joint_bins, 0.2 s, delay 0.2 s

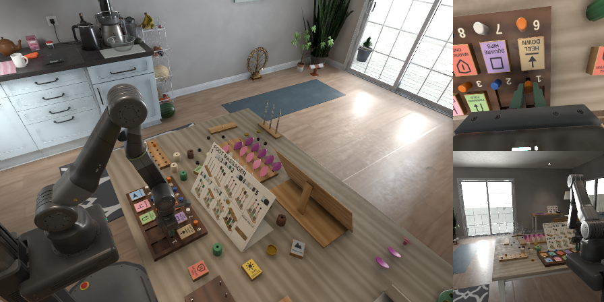R joints 8 49 116 0 15 -7, 382 -112 68, 0 0 -100, -1 -100 0, 18. Torso joints 532. Base. Camera 230 -735 1042, 43 63 -65, 84 -54 3

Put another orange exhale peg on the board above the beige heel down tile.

127 128 128 128 128 129 0 128 128 128 128
